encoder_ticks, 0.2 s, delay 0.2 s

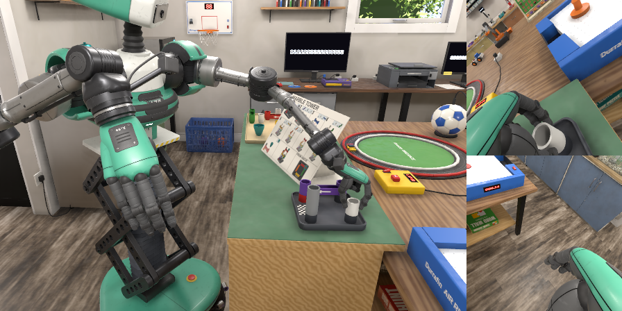R joints 77 63 -48 92 -110 91 -123, 560 -349 1074, -8 33 -94, 85 -47 -24, 96, tips 15 -12 123, 21 106 124, 4 106 125, -13 107 122, -28 104 102. L joints 90 23 -109 52 57 -60 87, 699 240 832, 3 0 -100, -77 -64 -2, 27, tips 14 -24 124, 24 -66 125, 6 -67 125, -10 -43 56, -22 -42 51. Torso joints 256. Base. Camera 945 -636 1338, -58 72 -38, 78 62 0
2930,2764,1500,3092,797,3078,649,96,15,-12,123,21,106,124,4,106,125,-13,107,122,-28,104,102,3071,2308,812,2643,2699,1363,3037,27,14,-24,124,24,-66,125,6,-67,125,-10,-43,56,-22,-42,51,256,0,0,2048

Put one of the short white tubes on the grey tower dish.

2930,2764,1500,3092,797,3078,649,96,15,-12,123,21,106,124,4,106,125,-13,107,122,-28,104,102,3072,2310,812,2646,2699,1362,3036,32,14,-21,124,24,-69,126,6,-70,125,-11,-42,56,-21,-41,52,256,0,0,2048
